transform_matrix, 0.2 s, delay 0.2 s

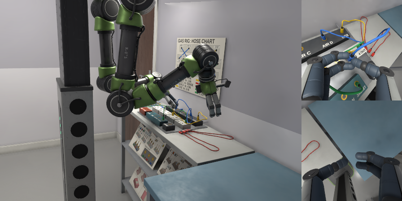R 356 -341 1064, 12 -31 -94, -48 -85 21, 16, tips 0 -17 130, 12 16 131, -12 16 130. L 477 139 960, 45 -55 -70, -65 -75 16, 0, tips 0 7 129, 12 -13 132, -12 0 127. Base. Camera -235 -1015 1334, 41 88 -24, 91 -42 3
right matrix: 0.866 -0.485 0.121 0.356 -0.432 -0.848 -0.308 -0.341 0.252 0.214 -0.944 1.064; gripper: 0.016; thumb: 0.000 -0.017 0.130; index: 0.012 0.016 0.131; middle: -0.012 0.016 0.130
left matrix: 0.614 -0.645 0.454 0.477 -0.378 -0.746 -0.548 0.139 0.693 0.165 -0.702 0.960; gripper: 0.000; thumb: 0.000 0.007 0.129; index: 0.012 -0.013 0.132; middle: -0.012 0.000 0.127
base: 0.000 0.000 0.000

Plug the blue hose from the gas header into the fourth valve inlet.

right matrix: 0.866 -0.485 0.121 0.357 -0.431 -0.848 -0.308 -0.341 0.252 0.215 -0.944 1.063; middle: -0.012 0.015 0.130
left matrix: 0.630 -0.646 0.431 0.474 -0.376 -0.740 -0.559 0.140 0.680 0.190 -0.708 0.934; thumb: 0.000 0.003 0.128; index: 0.012 0.001 0.122; middle: -0.012 -0.001 0.127
